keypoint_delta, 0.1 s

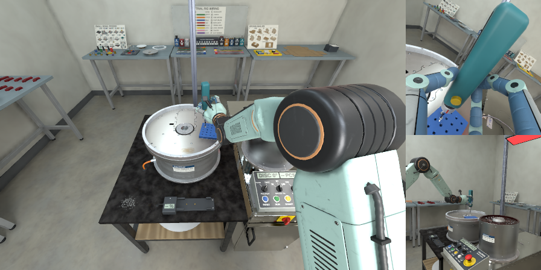R 24 393 644, -27 12 96, 96 0 27, 23, tips 0 -33 146, 7 11 141, -8 11 141. Base. Head -1 43. Camera 737, 0 68 74, 100 0 0

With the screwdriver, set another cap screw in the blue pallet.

R495501500514499505486499497t500539478i502476493m498475493 B500500500 E500500
